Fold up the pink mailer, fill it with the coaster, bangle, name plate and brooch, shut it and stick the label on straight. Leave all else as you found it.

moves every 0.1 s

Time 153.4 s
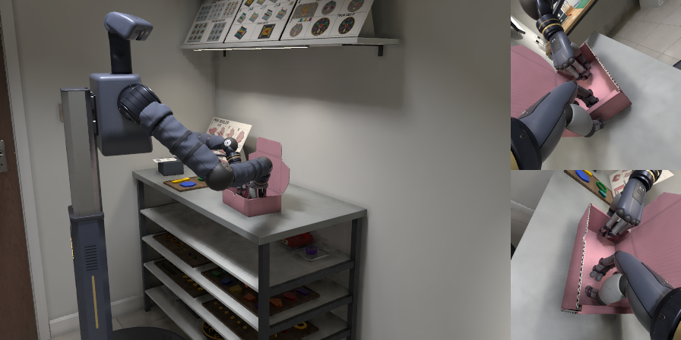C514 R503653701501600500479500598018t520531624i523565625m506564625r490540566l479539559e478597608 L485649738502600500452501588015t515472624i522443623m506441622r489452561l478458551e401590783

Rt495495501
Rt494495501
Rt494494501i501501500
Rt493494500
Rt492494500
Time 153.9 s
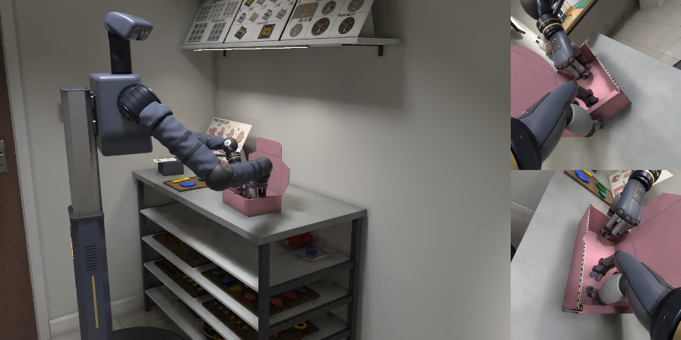C514 R503653701501600501480499598018t518531624i524564625m506564625r490540566l479539559e478597608 L485649738502600500452501588015t515472624i522443623m506441622r489452562l478458551e401590783

Rt492493500
Rt492493501
Rt492493501
Rt491493501
Ri500502501
Rt490492501
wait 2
Rt491491500
Ri501502500
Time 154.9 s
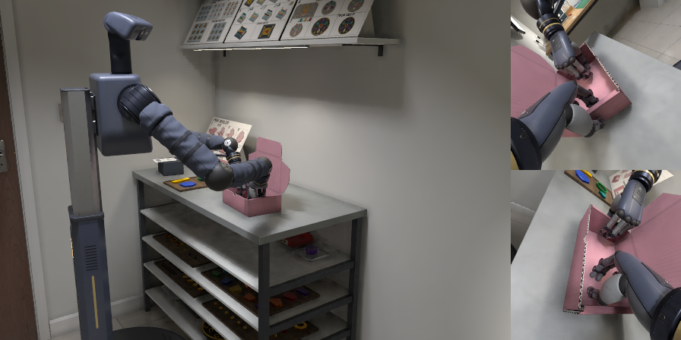C514 R502653701500600501479499598018t515531624i523564625m506564625r490540566l479539559e478597608 L485649738502600500452501588015t515472624i522443623m506441622r489452562l478458551e401590783

hold
Rt491491501
Ri501503501
hold
Ri501503501
Rt492490501
hold
Rt493490501
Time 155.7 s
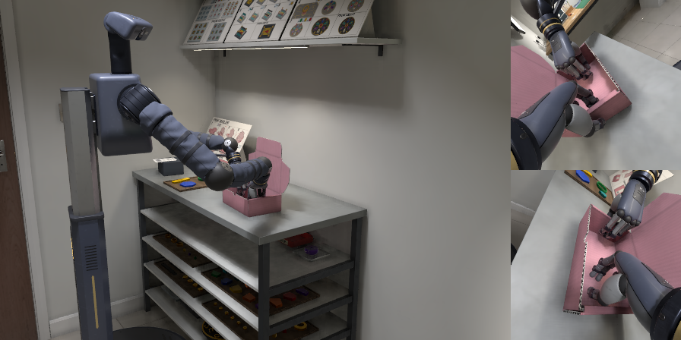C514 R502653701501600500480500598019t514530624i524564625m506564625r490540566l479539559e478597608 L485649738502600500452501588015t515472624i522443623m506441622r489452562l478458551e401590783

hold
Rt494489501
L499514507
Ri500503501
hold
Rt495489501
Ri500503501
Rt496489501
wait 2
Rt497489501
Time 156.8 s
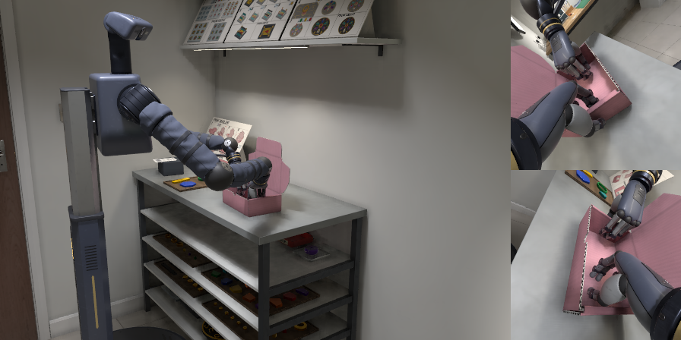C514 R502653701501600501479499598019t514530624i524564625m506564625r490540566l479539559e478597608 L485649738502600500452501588015t515472624i522443623m506441622r489453561l478458551e401590783

Rt497489502
hold
Rt498489502
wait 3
Rt499488502
hold
hold
Rt499487501
hold
hold
